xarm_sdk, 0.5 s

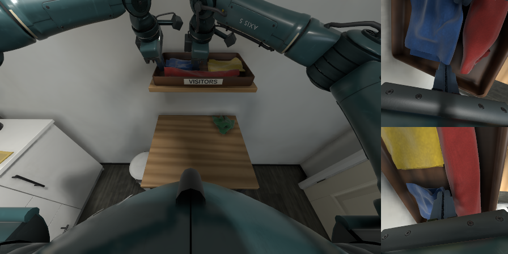R 593 -18 393, 43 9 -90, -90 0 -43, 2. L 592 105 395, 42 -10 -90, -91 0 -42, 2. Base. Head 0 48. Camera 108 0 596, 67 0 -74, 0 -100 0
right.set_servo_cartesian([593.4, -17.9, 392.5, -154.5, 4.6, -88.0])
right.set_gripper_position(15)
left.set_servo_cartesian([592.2, 105.4, 395.3, -155.0, -5.1, -92.3])
left.set_gripper_position(14)
base.move(0.0, 0.0, 0.0)
head.move(0.1, 48.0)

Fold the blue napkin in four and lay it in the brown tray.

right.set_servo_cartesian([592.2, -18.2, 391.9, -155.9, 4.6, -88.1])
right.set_gripper_position(92)
left.set_servo_cartesian([591.0, 105.3, 394.7, -156.2, -5.2, -92.0])
left.set_gripper_position(91)
base.move(-0.2, -0.2, 0.0)
head.move(0.2, 47.9)
